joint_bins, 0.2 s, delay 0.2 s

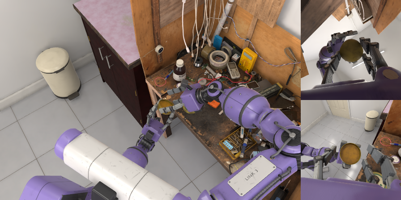R joints 127 80 -104 100 -26 38 -54, 640 -72 114, 9 77 -63, 89 -34 -29, 92. L joints 58 0 -4 54 -13 81 0, 629 -55 73, 31 -34 89, 40 90 20, 65. Torso joints 284. Camera 14 -158 1107, 53 14 -83, 16 -98 -6

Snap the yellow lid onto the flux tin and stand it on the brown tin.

133 138 128 126 116 138 126 182 128 128 128 127 128 128 128 90 128
